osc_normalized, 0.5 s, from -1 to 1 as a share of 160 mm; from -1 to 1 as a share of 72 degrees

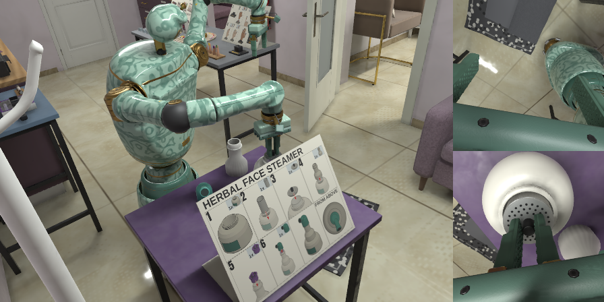R 607 -126 138, 0 0 -100, -67 -74 0, 15. L 338 440 288, 0 0 -100, 0 -100 0, 110. Base. Camera 954 -1026 792, -42 72 -55, 89 44 -10

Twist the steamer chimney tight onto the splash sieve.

[-0.006, 0.000, 0.088, 0.003, -0.001, 0.004, 0.46, 0.000, 0.000, 0.000, 0.000, 0.000, 0.000, -1.00, 0.000, 0.000, 0.000]
